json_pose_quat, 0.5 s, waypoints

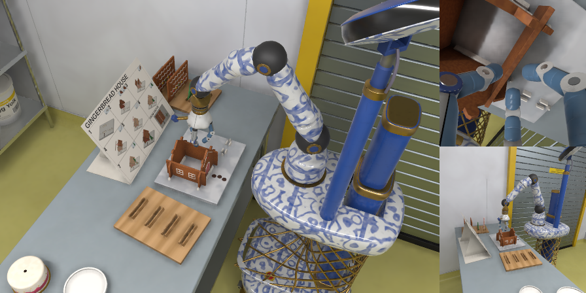R 465 9 126, 1 6 -100, 1 -100 -6, 25, tips 0 -21 147, 18 10 146, -17 10 147. Base. Camera 5 1003 1313, 23 -62 -74, -93 -38 3
{"arm": {"position": [0.465, 0.009, 0.126], "rotation": [0.032, -0.999, -0.004, -0.007], "gripper": 0.025, "thumb": [0.000, -0.021, 0.147], "index": [0.018, 0.010, 0.146], "middle": [-0.017, 0.010, 0.147]}, "base": [0.000, 0.000, 0.000]}

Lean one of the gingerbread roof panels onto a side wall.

{"arm": {"position": [0.465, 0.008, 0.139], "rotation": [0.031, -0.999, -0.004, -0.005], "thumb": [0.000, -0.022, 0.146], "index": [0.017, 0.011, 0.146]}}
